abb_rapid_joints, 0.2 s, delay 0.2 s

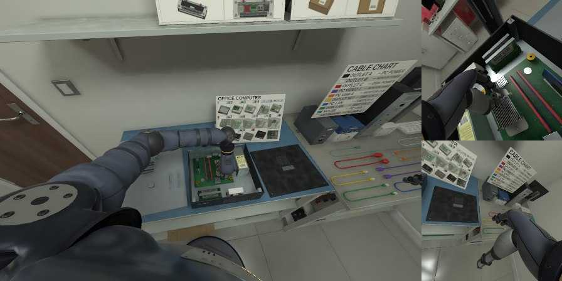R joints 83 101 -73 129 -101 64 -149, 411 -410 374, 0 0 -100, 100 0 0, 96, tips 15 -12 123, 21 106 124, 4 106 125, -13 107 122, -28 104 102. L joints 57 23 -80 74 85 -83 -106, 478 99 64, 21 10 -97, 86 45 23, 10, tips 18 -34 123, 26 -58 124, 8 -58 124, -10 -40 61, -21 -39 55. Torso joints 819. Base. Camera 124 28 727, 60 24 -76, 37 -93 0
T_ROB_R: MoveAbsJ [82.5,101.4,-73.0,128.9,-101.2,64.2,-148.6], vmax, fine, tool0;
T_ROB_R: g_MoveTo 96.0;
T_ROB_R: Set_thumb [15.0,-12.0,123.1];
T_ROB_R: Set_index [21.1,105.6,124.2];
T_ROB_R: Set_middle [4.0,106.3,125.3];
T_ROB_R: Set_ring [-12.5,106.7,121.6];
T_ROB_R: Set_little [-28.2,104.4,102.2];
T_ROB_L: MoveAbsJ [56.5,23.4,-80.0,74.3,85.1,-83.3,-105.6], vmax, fine, tool0;
T_ROB_L: g_MoveTo 9.5;
T_ROB_L: Set_thumb [17.8,-33.8,123.5];
T_ROB_L: Set_index [25.9,-58.2,123.9];
T_ROB_L: Set_middle [8.3,-58.5,123.7];
T_ROB_L: Set_ring [-9.5,-39.8,60.7];
T_ROB_L: Set_little [-20.5,-39.2,55.0];
Set_torso [819.3];
Set_base [0.0,0.0,0.0];

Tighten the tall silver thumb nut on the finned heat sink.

T_ROB_R: MoveAbsJ [82.6,101.5,-73.0,129.0,-101.1,64.2,-148.7], vmax, fine, tool0;
T_ROB_L: MoveAbsJ [64.3,17.1,-94.0,72.9,81.7,-93.9,-150.1], vmax, fine, tool0;
T_ROB_L: g_MoveTo 0.0;
T_ROB_L: Set_thumb [16.2,-55.6,114.4];
T_ROB_L: Set_index [21.6,-50.3,121.0];
T_ROB_L: Set_middle [5.8,-50.1,120.2];
T_ROB_L: Set_ring [-9.5,-40.8,57.3];
T_ROB_L: Set_little [-20.8,-39.7,52.4];
